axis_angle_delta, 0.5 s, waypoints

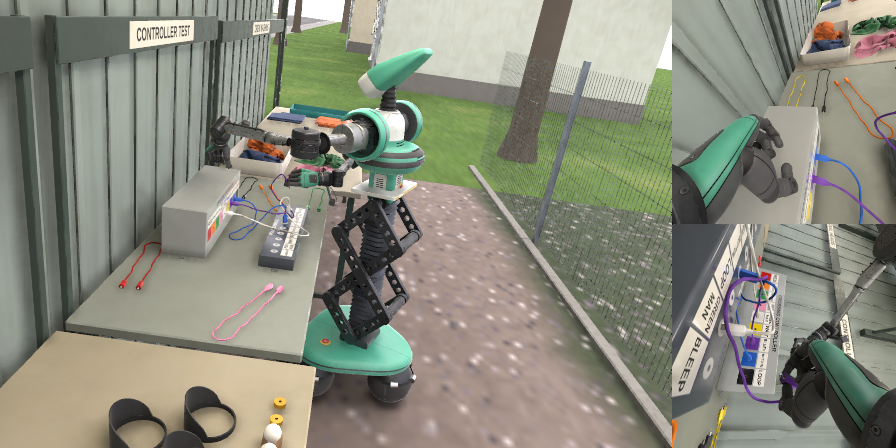R 330 214 964, 93 18 -32, -7 95 32, 1, tips 11 35 105, 18 57 109, 7 45 63, -10 43 56, -22 42 51. L 484 413 1041, -16 -26 -95, -87 50 1, 14, tips 17 -26 106, 17 -68 108, 6 -43 74, -10 -41 66, -21 -39 60. Base. Camera -731 2049 1646, 38 -85 -36, -88 -45 13

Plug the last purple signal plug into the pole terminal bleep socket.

right position: 6.3 0.7 0.1; rotation: 0.54 0.54 -0.64 21.1; gripper: 0.0; thumb: 0.4 1.6 -0.9; index: 0.3 -1.7 -1.0; middle: 0.0 0.0 0.0; ring: 0.0 0.1 0.0; little: 0.0 0.1 0.0
left position: 0.1 0.0 0.0; gripper: 1.5; thumb: 0.0 0.0 0.0; index: 0.0 0.0 0.0; middle: 0.0 0.0 0.0; ring: 0.0 0.0 0.0; little: -0.1 0.0 -0.1
base: 0.0 0.0 0.0
